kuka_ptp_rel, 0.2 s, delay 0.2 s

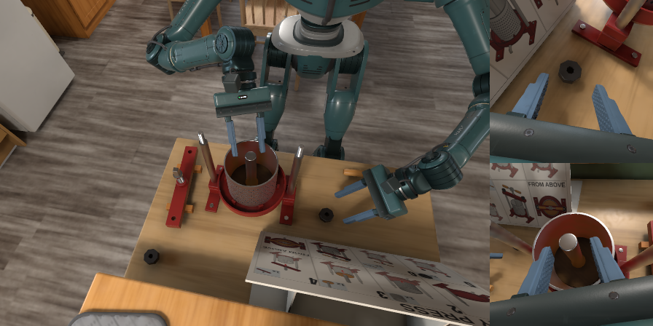R joints 40 38 -40 128 -146 86 38, 491 -133 981, 68 23 -69, 33 -94 1, 48. L joints 42 40 -53 88 -93 53 -46, 524 106 830, 23 -70 -67, -95 -32 1, 57. Torso joints 383. Base. Camera 806 -60 1472, -49 -13 -86, -19 98 -4

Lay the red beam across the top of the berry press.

R: PTP_REL {A1 -5.81, A2 7.93, A3 5.36, A4 3.63, A5 1.92, A6 -2.42, A7 1.87}
R: GRIP(44.6)
L: PTP_REL {A1 -0.01, A2 0.00, A3 0.02, A4 -0.05, A5 0.05, A6 0.01, A7 -0.07}
